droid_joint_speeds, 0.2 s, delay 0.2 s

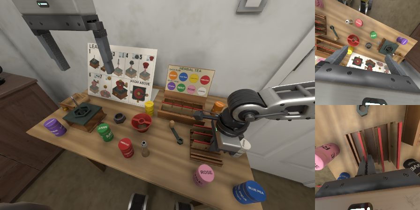R joints 113 43 -125 129 -88 65 -5, 327 -161 40, 0 0 -100, 100 -8 0, 3. L joints -18 136 46 110 138 -91 46, 340 218 312, 0 0 -100, 0 100 0, 110. Torso joints 337. Base. Head 9 43. Camera 122 12 415, 72 11 -68, 15 -99 0

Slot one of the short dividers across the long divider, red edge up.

[0.21, 0.06, 0.19, -0.02, 0.35, 0.22, -0.29, 1.00, 0.00, 0.00, 0.00, 0.00, 0.00, 0.00, 0.00, 0.00, 0.000, 0.000, 0.000, 0.00, 0.00, 0.00]
